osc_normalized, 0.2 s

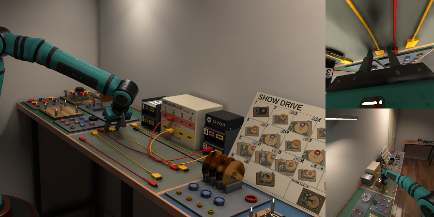R 446 -432 16, 20 53 -82, -94 35 0, 40. Camera -761 -1619 576, 77 58 -27, 61 -79 3

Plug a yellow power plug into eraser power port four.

[0.004, 0.004, 0.003, 0.000, 0.000, 0.000, 0.99]
